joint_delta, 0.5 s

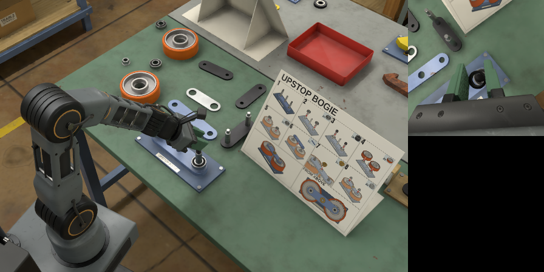R joints 13 4 136 -90 23 -65, 447 -160 153, 50 -50 -70, -71 -70 0, 27. Torso joints 505. Base. Camera -301 -586 1229, 55 30 -78, 48 -88 0

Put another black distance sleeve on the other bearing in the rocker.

R503512500467498533489
